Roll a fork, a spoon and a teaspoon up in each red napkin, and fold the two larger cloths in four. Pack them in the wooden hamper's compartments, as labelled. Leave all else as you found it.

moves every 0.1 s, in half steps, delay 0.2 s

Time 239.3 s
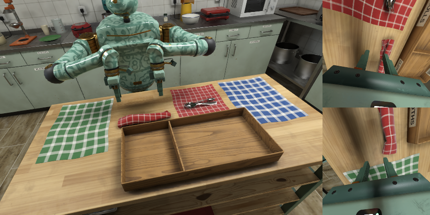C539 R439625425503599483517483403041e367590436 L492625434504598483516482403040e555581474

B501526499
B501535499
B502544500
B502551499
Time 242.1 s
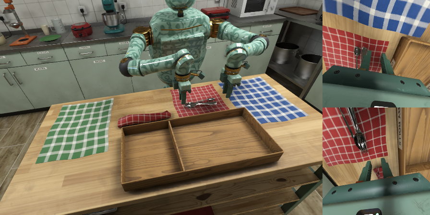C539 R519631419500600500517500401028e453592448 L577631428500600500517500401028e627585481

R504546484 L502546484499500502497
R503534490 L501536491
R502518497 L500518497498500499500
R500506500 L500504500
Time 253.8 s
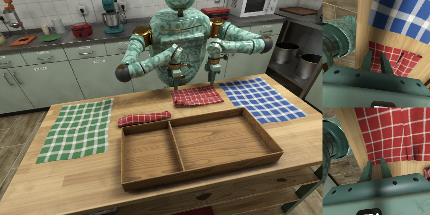C539 R513642471500600498517498401024e445603452 L569642481500600498517498402026e641592494

hold
hold
R498508499 L500508500
R498516499 L500518500501500498500
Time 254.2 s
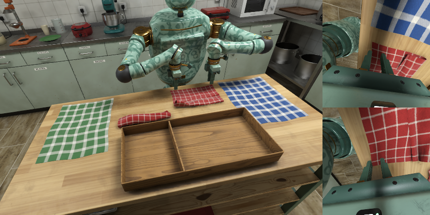C539 R513643473500600500517500401024e446603452 L569642482500600500517500401026e641592494

R498520499 L500522500
R498520499501500498500 L500520500
R500520497 L501520498
R498518499 L501520498
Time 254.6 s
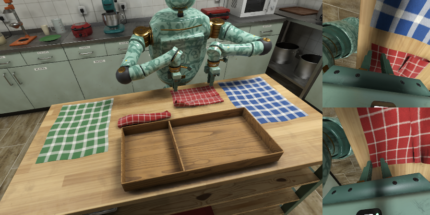C539 R513647473500600500517500401024e445606453 L569646482500600500517500401026e640594495

R500510500 L500512500
hold
hold
R499500502
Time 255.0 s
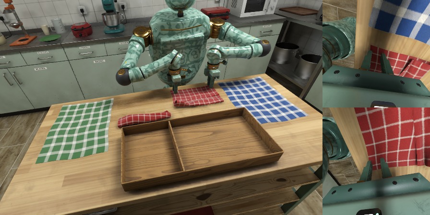C539 R513650472500600500517500401024e444609455 L569650482500600501517500401026e640597495

hold
R499502502 L500500500
R500502500 L500502500
R500504500 L502504501
R500504500 L502506501
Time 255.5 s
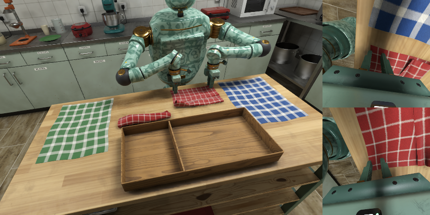C539 R513650472500600500517500401024e444610455 L569650482500600500517500401026e640597495

hold
R500506500502502501495 L500506500500502500493
hold
R500504500500500500500 L500504500
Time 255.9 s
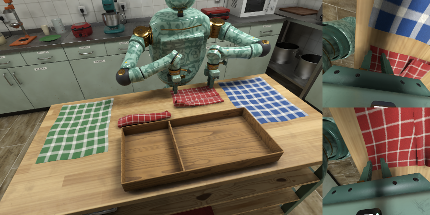C539 R513650472500600500517500401024e444610455 L569650482500600500517500401026e640598496

hold
R500504500500500500494 L500504500502500501495
R501504498 L501504498
R501504496502500501496 L501504498501500498496
